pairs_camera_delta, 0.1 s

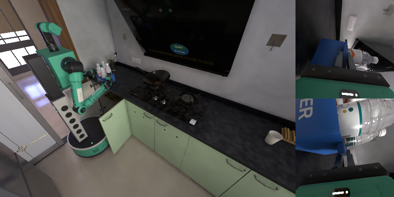R -469 -278 1573, 4 -63 77, -3 -78 -63, 14. L -639 -360 1682, 97 -17 17, -3 -78 -63, 14. Base. Camera 1687, -3 -78 -63

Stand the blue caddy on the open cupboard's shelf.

R: position x=+1 y=+13 z=-30 rotation rx=+0.5 ry=-0.3 rz=+0.0 grip=-14 | L: position x=+0 y=+13 z=-30 rotation rx=-0.3 ry=+0.3 rz=-0.4 grip=-14 | base forward=+0 left=+0 turn_left=+0.0
